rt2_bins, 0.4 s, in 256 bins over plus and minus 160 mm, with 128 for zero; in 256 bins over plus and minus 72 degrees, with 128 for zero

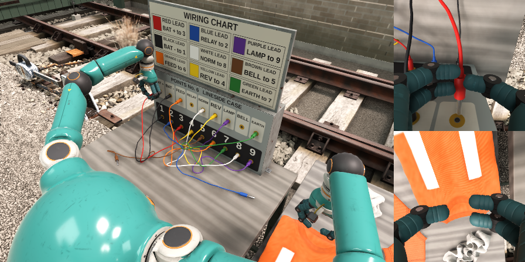R 394 -448 1034, -1 0 -100, 18 98 0, 21, tips 0 -20 129, 12 18 131, -12 19 130. L 580 385 1050, -1 1 -100, 0 100 1, 4, tips 0 13 128, 12 -7 130, -12 -10 131. Base. Camera -148 -446 1705, 63 48 -62, 61 -79 1

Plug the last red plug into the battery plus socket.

0 128 128 128 128 128 128 212 128 128 128 128 128 128 128 128 128 145 127 127 128 127 127 255 128 128 128 128 128 128 128 128 128 128 128 128
